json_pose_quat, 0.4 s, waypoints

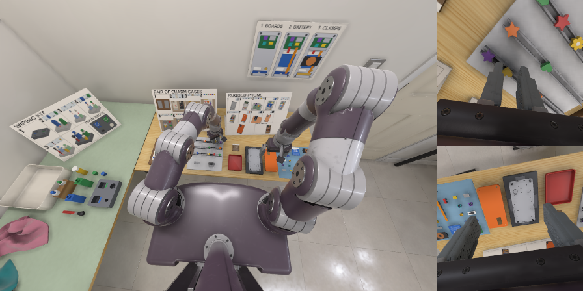R 336 -243 1050, 0 0 -100, 0 100 0, 94. L 520 55 847, 0 0 -100, -54 84 0, 23. Base. Camera 9 2 1710, 48 3 -88, 6 -100 0
{"right": {"position": [0.336, -0.243, 1.050], "rotation": [0.001, 0.000, -1.000, 0.000], "gripper": 0.094}, "left": {"position": [0.520, 0.055, 0.847], "rotation": [0.002, -0.279, 0.960, 0.000], "gripper": 0.023}, "base": [0.000, 0.000, 0.000]}

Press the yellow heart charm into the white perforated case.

{"right": {"position": [0.336, -0.242, 1.050]}, "left": {"position": [0.521, 0.052, 0.843], "rotation": [0.004, -0.285, 0.958, -0.004]}}
